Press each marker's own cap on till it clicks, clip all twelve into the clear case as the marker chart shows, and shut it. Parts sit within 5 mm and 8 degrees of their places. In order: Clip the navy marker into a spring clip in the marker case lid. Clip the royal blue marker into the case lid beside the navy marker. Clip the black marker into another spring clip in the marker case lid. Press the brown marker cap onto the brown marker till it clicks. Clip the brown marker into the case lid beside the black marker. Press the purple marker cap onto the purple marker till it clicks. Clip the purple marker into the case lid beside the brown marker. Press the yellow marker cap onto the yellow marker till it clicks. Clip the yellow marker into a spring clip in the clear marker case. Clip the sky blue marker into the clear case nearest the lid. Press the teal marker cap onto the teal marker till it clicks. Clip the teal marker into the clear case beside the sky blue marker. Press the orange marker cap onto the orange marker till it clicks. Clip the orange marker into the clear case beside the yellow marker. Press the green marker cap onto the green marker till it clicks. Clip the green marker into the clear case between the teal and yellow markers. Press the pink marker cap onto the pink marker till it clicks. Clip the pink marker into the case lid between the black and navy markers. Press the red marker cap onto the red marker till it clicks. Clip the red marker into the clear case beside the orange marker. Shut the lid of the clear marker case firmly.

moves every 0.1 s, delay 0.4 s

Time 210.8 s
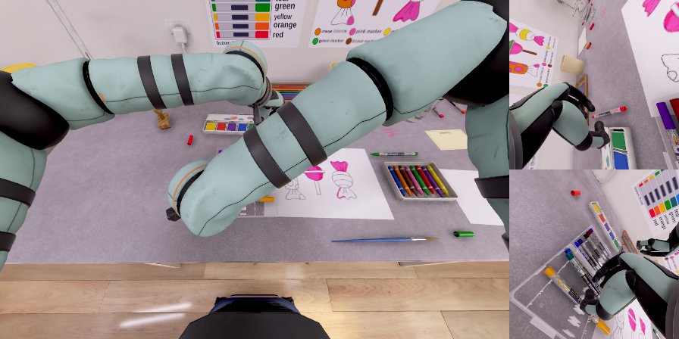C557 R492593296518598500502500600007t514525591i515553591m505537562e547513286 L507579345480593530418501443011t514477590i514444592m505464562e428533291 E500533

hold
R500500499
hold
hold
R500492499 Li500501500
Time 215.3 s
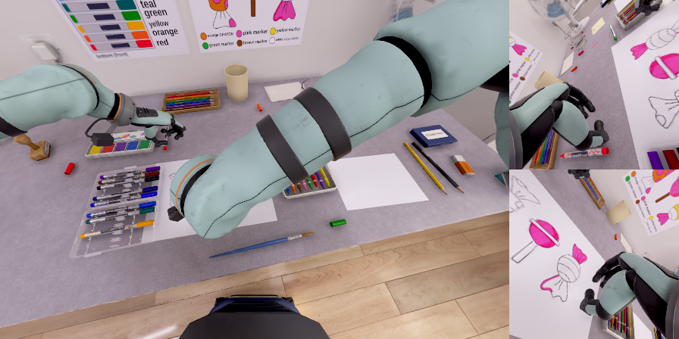C557 R494588295518598500502500600007t514526591i515553591m505537562e551510285 L445586329500600500419500441009t514476591i515445591m505464563e380535259 E500533

B511434462
B510437463
B509440465
B509445468
B508450471
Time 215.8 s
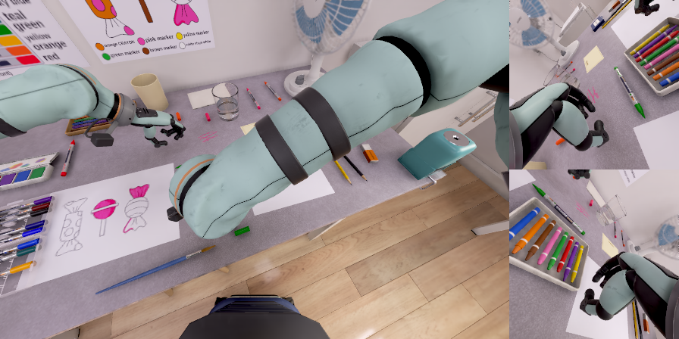C557 R494588295518598500502500600007t514526591i515553591m505537562e550510285 L445586329500600500419500441009t514476591i515445591m505464563e379535259 E500533

B507455474
B507461478
B506468482
B504475485
B503482489
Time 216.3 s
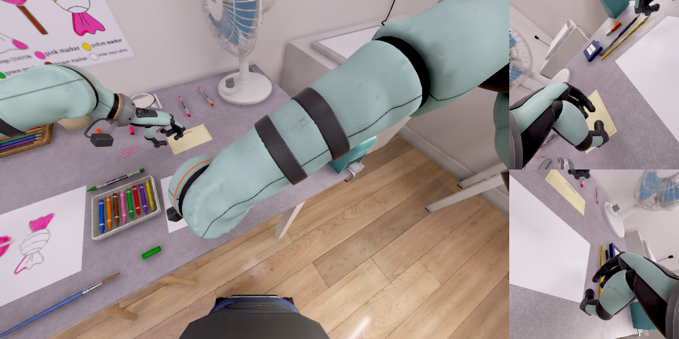C557 R494588295518598500502500600007t514526591i515553591m505537562e550510285 L444586328500600500419500441009t514476591i515445591m505464563e379535259 E500533

B502490494
B502498498
B510506500
B522514501
B534522501
